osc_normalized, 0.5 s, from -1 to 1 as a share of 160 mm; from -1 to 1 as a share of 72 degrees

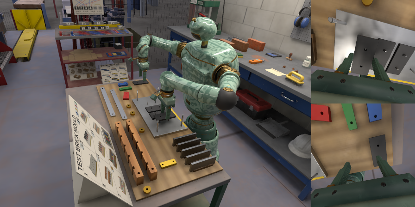R 413 -245 949, 0 0 -100, 0 -100 0, 71. L 447 211 940, -1 0 -100, 0 -100 0, 52. Base. Camera 863 977 1564, -35 -76 -54, -92 39 5

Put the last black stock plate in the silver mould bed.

[-0.042, -0.314, -0.195, 0.000, 0.000, 0.000, -0.29, 0.000, 0.000, -0.012, 0.000, 0.000, 0.000, 0.20, 0.000, 0.000, 0.000]
